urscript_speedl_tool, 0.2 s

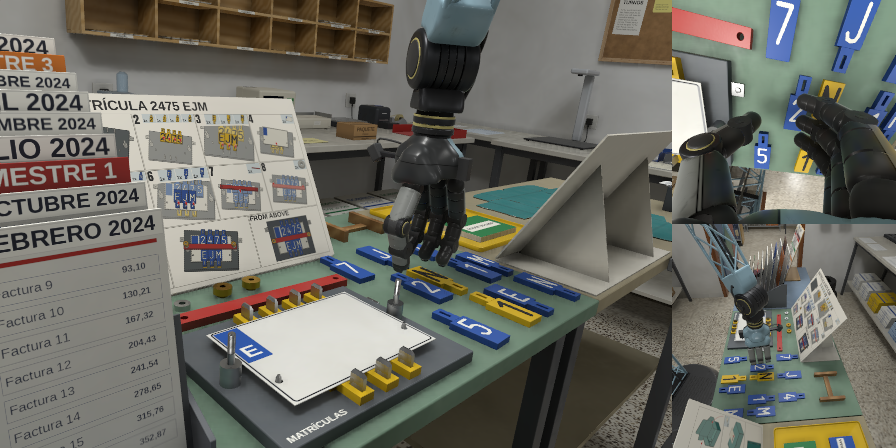R 147 260 764, 1 100 -1, 63 0 78, 46, tips 0 -43 176, 30 25 178, 0 26 178, -30 27 178. Base. Camera 335, 3 29 96, 100 -9 0

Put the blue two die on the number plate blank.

speedl(in_tool([-0.008, 0.013, 0.006, 0.00, 0.01, 0.08]), a=5)
rq_move(202)
set_thumb([0.000, 0.033, 0.000])
set_index([0.000, -0.006, 0.000])
set_middle([0.000, -0.014, 0.000])
set_ring([0.000, -0.012, 0.000])
set_base([0.000, 0.000, 0.00])
